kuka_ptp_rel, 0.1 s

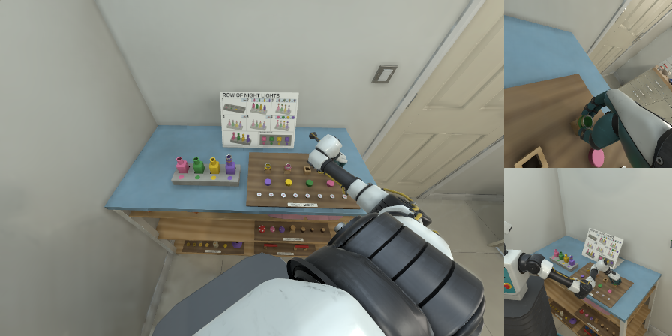R joints -5 54 84 17 -82 94, 327 -655 50, 1 0 -100, -6 -100 0, 22, tips 15 28 124, 24 64 126, 7 65 125, -10 40 61, -21 40 55. Torso joints 440. Base. Head -32 49. Camera 57 -47 680, 56 -34 -76, -52 -85 0

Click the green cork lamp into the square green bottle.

PTP_REL {A1 -0.73, A2 1.62, A3 1.78, A4 1.35, A5 -1.10, A6 0.67}
GRIP(7.5)
SET_thumb({thumb_x -0.5, thumb_y -2.0, thumb_z 1.0})
SET_index({index_x 0.4, index_y 1.5, index_z 0.5})
SET_middle({middle_x 0.2, middle_y 1.0, middle_z 0.5})
SET_ring({ring_x 0.1, ring_y 0.5, ring_z -1.5})
SET_little({little_x -0.2, little_y 0.6, little_z -1.3})
